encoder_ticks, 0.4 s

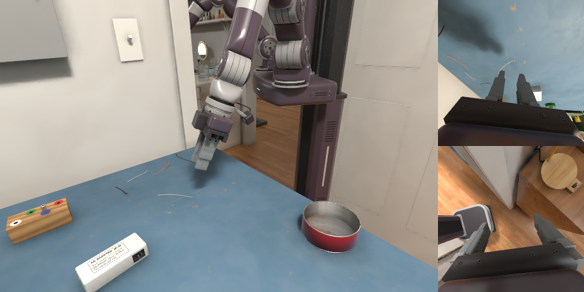R joints -3 39 -1 98 35 46 72, 513 -73 940, 5 42 -91, 100 -8 2, 94. L joints 55 31 25 88 45 23 -80, 389 557 877, 40 10 -91, -26 97 -1, 28. Torso joints 661. Base. Camera 355 1081 1148, -2 -91 -41, -100 5 -5
2017,2492,2031,3159,2450,2568,2864,94,2678,2396,2336,3053,2555,2309,1141,28,661,0,0,2048

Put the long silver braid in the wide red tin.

2016,2493,2031,3158,2450,2568,2865,94,2671,2430,2340,3022,2565,2301,1135,28,661,0,0,2048
